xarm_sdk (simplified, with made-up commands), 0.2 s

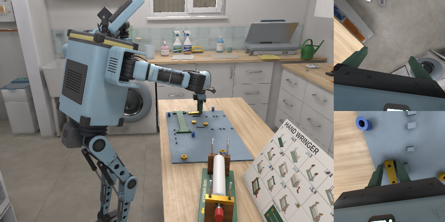R 541 -280 32, 0 0 -100, -57 -82 0, 36. L 388 304 335, 0 1 -100, 0 100 1, 110. Base. Camera -684 -1320 689, 62 69 -38, 74 -67 -1
right.set_servo_cartesian([540.5, -280.0, 31.8, 179.9, 0.0, -34.9])
right.set_gripper_position(282)
left.set_servo_cartesian([387.9, 304.2, 335.2, 179.7, -0.2, 180.0])
left.set_gripper_position(850)
base.move(0.0, 0.0, 0.0)

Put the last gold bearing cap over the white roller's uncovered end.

right.set_servo_cartesian([540.5, -280.1, 22.5, 180.0, -0.1, -34.9])
left.set_servo_cartesian([387.7, 303.9, 335.4, 179.7, -0.2, 180.0])
base.move(0.0, -0.1, 0.0)
